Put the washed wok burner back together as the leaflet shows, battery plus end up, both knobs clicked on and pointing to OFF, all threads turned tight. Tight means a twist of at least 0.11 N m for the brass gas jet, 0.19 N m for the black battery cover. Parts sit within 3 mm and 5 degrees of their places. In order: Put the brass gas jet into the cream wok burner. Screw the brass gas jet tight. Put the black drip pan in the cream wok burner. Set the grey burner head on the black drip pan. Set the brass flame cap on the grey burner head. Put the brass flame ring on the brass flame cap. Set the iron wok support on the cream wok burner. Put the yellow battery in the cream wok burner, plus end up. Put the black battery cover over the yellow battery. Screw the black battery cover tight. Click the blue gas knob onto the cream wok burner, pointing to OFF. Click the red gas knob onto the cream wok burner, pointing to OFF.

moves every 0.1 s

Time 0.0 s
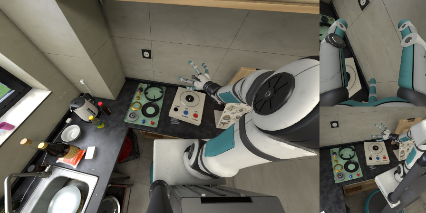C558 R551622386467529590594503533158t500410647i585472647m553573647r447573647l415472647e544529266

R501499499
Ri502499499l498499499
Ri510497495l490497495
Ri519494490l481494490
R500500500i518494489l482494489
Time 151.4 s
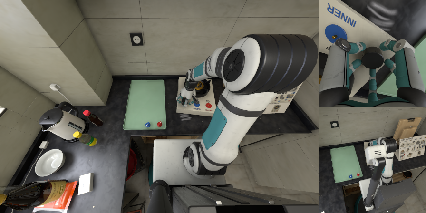C558 R545667365500600500409500541061t500462646i537488647m523531646r477532646l464488646e543534291

R501499500501448500500
R500499499500449500500
R500499499500449500500
R501500499500449500500
R501500499500449499500
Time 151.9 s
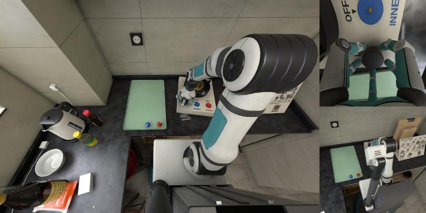C558 R545668365499600500414500449061t500462646i537488647m523531646r477532646l464488646e544534291

R501499499500449499500
R500499499500449500500
R501499499500451500500
R501499499500468500500
hold
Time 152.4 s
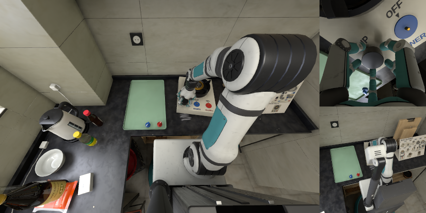C558 R545667365500600500474500404061t500462646i537488647m523531646r477532646l464488646e543534292

hold
hold
Rt500502500i497501500m498498500r501498500l502501500
Rt500504500i495501500m497497500r502496500l503501500
Rm497497500r502496500
R501500499500502500500t500504500i495501500m497496500r503496500l503501500
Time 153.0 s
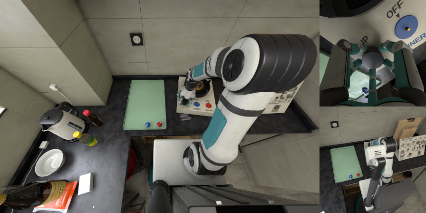C558 R545667365500600500473500404055t500465646i533489647m521529646r479529646l466489646e543534292

R501500499500504500500t500504500i495501500m498496500r503496500l503501500
R501499499501509501500t500504500i495502500m498496500l503501500
R500499499501526501500t500504500i498501500m497496500r501499500l503501500
R500499499500542500500t500499500i500501500m500501500r499500500l503501501
R500499499500550500500t500503499i494502498m497496498r503495498l503501499
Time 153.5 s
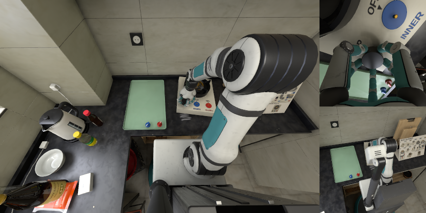C558 R545667365500600500432500426049t500468647i530490647m519526647r481527647l469490647e543534291

R500500499500552500500t500512494i482507491m489486492r511485492l515505493
R501500499500552500500t500521490i471510484m482476485r517476485l526508486
R501499499500552501500t500523488i468512480m480474482r519474482l530509483
R501499499500552501500t500522489i469511481
R500498500500552500500
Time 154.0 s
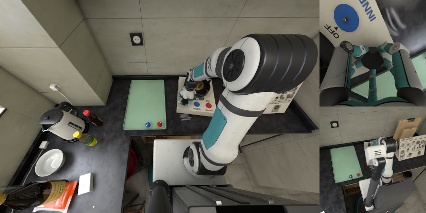C558 R545668365499600501400499505044t500470645i527490646m518524646r482525646l471491645e544534291

R500498500500552500500r520474482
R501498500500552500500
R501498499500552500500
R501498499501552500500
R501498499501552500500
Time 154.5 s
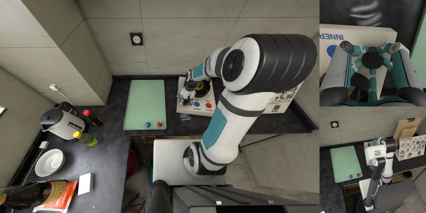C558 R545668365501600501457499590044t500470645i528490646m518524646r482525646l471491645e543534291

R501498499500552501500
R501498499500552501500
R501498499500552500500
R501498499500551500500
R501498499500552500500
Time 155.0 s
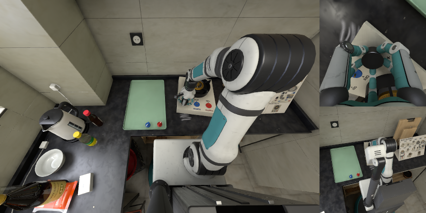C558 R545668365501600500550500586044t500470645i528490646m518524646r482525646l471491645e543534292

R501498499501552500500
R501499499501552500500
R501499499500552501500
R501498499500552501500
R501498499500552500500
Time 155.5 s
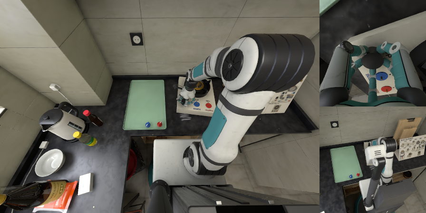C558 R545668365500600500600500507044t500470645i528490646m518523646r482525646l471491645e543534292

R501498499500552500500i469512481m479476482r520475482l529508483
R501498499500552500500
R501498498501552500500
R501498498501551500500
R501498499500552500500
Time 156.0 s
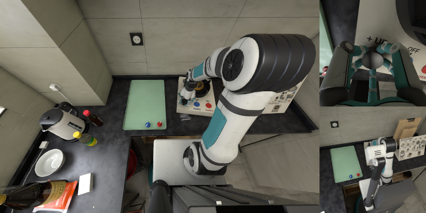C558 R545668365500600500562500421044t500470645i528490646m518524646r482525646l471491645e543534292

R500498499500552501500
R500498499500538500500
R500498499500517500500
R500498499500504500500
hold
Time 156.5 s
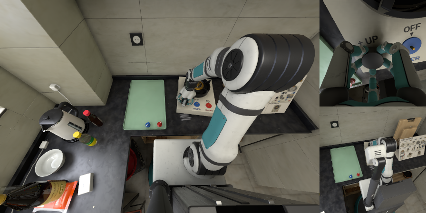C558 R545668365500600500522500402044t500470645i528490646m518524646r482525646l471491645e543534292

Rt500520490i471512483m481476483r519476484l528508484
Rt500510496i485506494m490488494r510488494l514504494
Rt500499500i499500500m500499500r500499500l501500500
R500498499500498500500i500499500m500501500r500501500l499500500
R501499499
R501499499500494500500t500500499i500500499m500500499r500500499l500500499
R501499499500489500500t500499499i500500499m500500499r500501499l499500499
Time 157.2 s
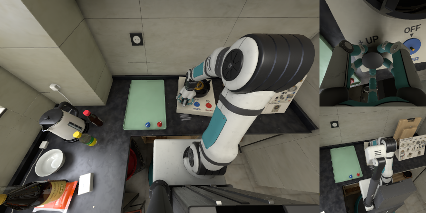C558 R545668365500600500526500403049t500468646i530490647m519526646r481527646l469490646e543534292

R500499499500476500500t500496500i504499499m503504500r498503500l496499500
R500499499500461500500t500494501i507498500m504505500r497504500l494499501
R501499499500452500500m503504501l496499501
R501499499500449500500i503499500m501502500
R501500499500448500500
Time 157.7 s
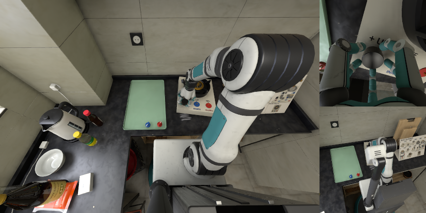C558 R545668365501600500583499444060t500462646i536488646m523530647r478531646l464488646e543534292

R501500499500448500500
R501499499500449500500
R501499499500449501500
R501499499500449500500
R501499499500449500500
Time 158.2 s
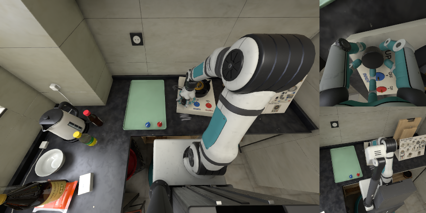C558 R545668365501600500593499537060t500462646i536488646m522531646r478531646l464488646e543534292

R500499499500448500500
R500499499500448500500
R501499499500449500500
R501499499500449500500
R501499499500462500500
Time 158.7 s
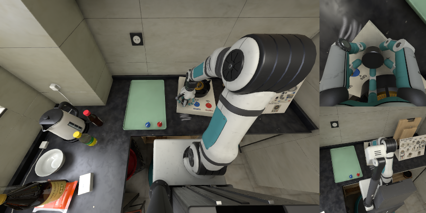C558 R545668365500600501522499597060t500462646i536488646m522531646r478531646l464488646e543534292

R500499499500483500500
hold
R501500499500500500500
hold
R501499499
